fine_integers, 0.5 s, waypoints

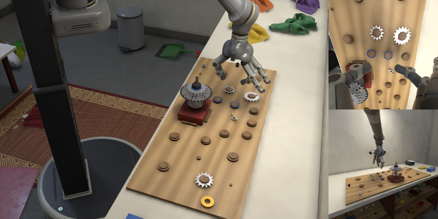R 596 -246 134, -1 0 -100, 74 -67 -1, 58, tips 0 -42 165, 30 125 157, 0 39 167, -30 119 162. Base. Camera 23 -1267 924, 21 74 -64, 96 -28 -1
59618,-24554,13351,-28642,-12779,96,5761,0,-4161,16536,3034,12451,15684,0,3930,16707,-3034,11860,16231,0,0,0

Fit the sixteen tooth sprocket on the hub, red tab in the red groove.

69236,-23701,7351,-26700,-16573,20,5659,0,-4219,16550,3034,12362,15738,0,3903,16700,-3034,12403,15716,-2,-1,-3
